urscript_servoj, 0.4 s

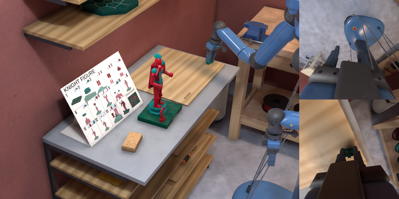R joints 45 22 86 2 -97 -8, 460 -585 897, 16 -12 -98, -60 -80 0, 27. L joints 0 -49 144 0 -99 0, 133 216 875, -7 0 -100, 0 -100 0, 59. Torso joints 710. Base. Camera 399 1715 2170, 15 -81 -57, -98 -19 1
servoj([0.7827, 0.3886, 1.4997, 0.0271, -1.6861, -0.1390]) # right
rq_move(181) # right
servoj([0.0039, -0.8612, 2.5123, -0.0010, -1.7209, -0.0083]) # left
rq_move(95) # left
set_torso([0.710])
set_base([0.000, 0.000, 0.0000])

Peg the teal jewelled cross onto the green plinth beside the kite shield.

servoj([0.7798, 0.3948, 1.5377, 0.0266, -1.7299, -0.1351]) # right
rq_move(253) # right
servoj([0.0069, -0.8614, 2.5123, -0.0009, -1.7207, -0.0113]) # left
set_base([0.000, 0.000, 0.0001])
